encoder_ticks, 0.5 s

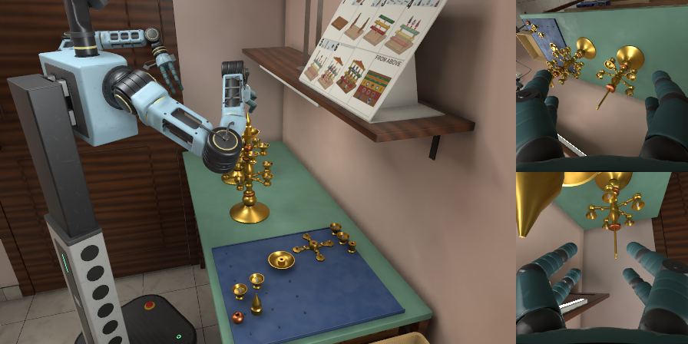R joints 25 58 -13 130 72 -73 -85, 485 -181 403, 54 48 -69, -67 75 0, 56, tips 18 -36 131, 19 36 131, -19 35 131, -19 -36 131. L joints 116 67 -111 103 132 -72 -95, 460 200 421, -2 -59 -81, 56 66 -50, 112, tips 19 66 131, 19 -66 131, -19 -66 131, -19 66 131. Torso joints 850. Base. Camera -369 -1130 782, 63 63 -45, 71 -71 -1
2334,2710,1895,3526,2862,1223,1078,56,18,-36,131,19,36,131,-19,35,131,-19,-36,131,3370,2808,788,3216,3550,1225,968,112,19,66,131,19,-66,131,-19,-66,131,-19,66,131,850,0,0,2048

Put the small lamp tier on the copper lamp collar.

2061,2791,2320,3479,3065,1071,911,56,18,-36,131,19,37,131,-19,36,131,-19,-36,131,3369,2807,787,3215,3549,1225,968,112,19,66,131,19,-66,131,-19,-66,131,-19,66,131,851,0,0,2048
